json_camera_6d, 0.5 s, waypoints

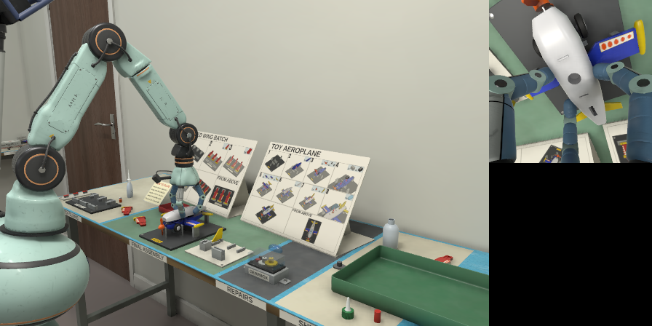R -191 156 1395, 0 98 19, 16 -18 97, 49, tips 0 -29 146, 32 18 146, -27 15 146. Base. Camera 518, -2 -98 -21
{"arm": {"position": [-0.191, 0.156, 1.395], "rotation": [-0.987, -0.031, 0.160, 0.163, -0.184, 0.969], "gripper": 0.049, "thumb": [0.000, -0.029, 0.146], "index": [0.032, 0.018, 0.146], "middle": [-0.027, 0.015, 0.146]}, "base": [0.000, 0.000, 0.000]}

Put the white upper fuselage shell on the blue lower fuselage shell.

{"arm": {"position": [-0.190, 0.162, 1.396], "rotation": [-0.987, -0.031, 0.160, 0.163, -0.185, 0.969], "gripper": 0.034, "thumb": [0.001, -0.029, 0.145], "index": [0.018, 0.014, 0.142], "middle": [-0.018, 0.015, 0.143]}, "base": [0.000, 0.000, 0.000]}
